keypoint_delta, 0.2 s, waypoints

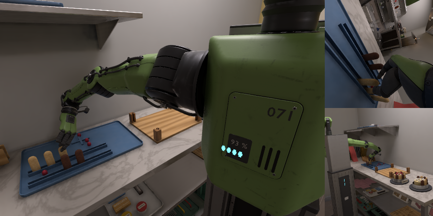R -441 418 589, -46 82 -35, 60 0 -80, 14, tips 15 27 124, 15 67 125, 7 44 74, -10 40 66. Base. Camera 1323, -1 39 92, 100 3 0

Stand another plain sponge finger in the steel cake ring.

R500500499507501493493501511t500507500i501490500m500500499r500500499 B500500500
